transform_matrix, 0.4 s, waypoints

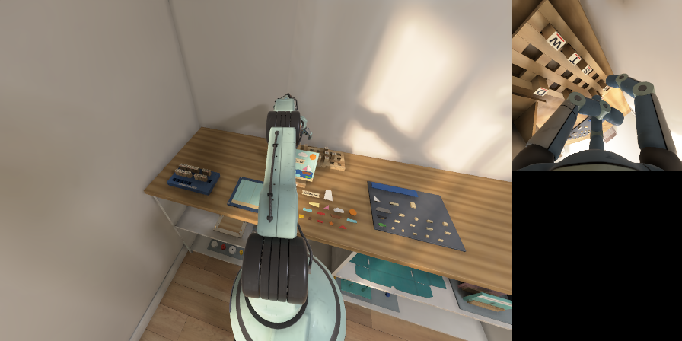R -27 -772 112, -48 -30 -82, -74 -37 57, 36, tips 0 29 102, 21 12 147, -21 12 147. Base. Head -73 46. Camera -8 132 728, 20 -67 -72, -96 -28 0
matrix: 0.474 -0.739 -0.479 -0.027 -0.879 -0.367 -0.303 -0.772 0.048 0.565 -0.824 0.112; gripper: 0.036; thumb: 0.000 0.029 0.102; index: 0.021 0.012 0.147; middle: -0.021 0.012 0.147
base: 0.000 0.000 0.000
head: -1.283 0.801

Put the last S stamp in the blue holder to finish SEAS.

matrix: 0.457 -0.742 -0.491 -0.033 -0.887 -0.345 -0.306 -0.774 0.057 0.575 -0.816 0.112; thumb: 0.000 0.028 0.102; index: 0.021 0.013 0.147
head: -1.281 0.800
